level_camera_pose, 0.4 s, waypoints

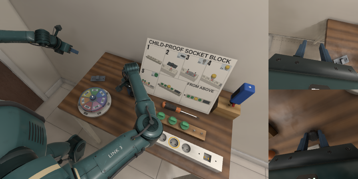R -16 677 442, 1 100 0, -81 0 59, 31. L -385 567 695, 28 81 52, 88 0 -48, 42. Base. Camera 692, -1 82 57, 100 1 0
R496669361501600500419500559031 L404642424528581552588500452042 B500500500

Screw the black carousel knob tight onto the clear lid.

R466653354500600500403500523028
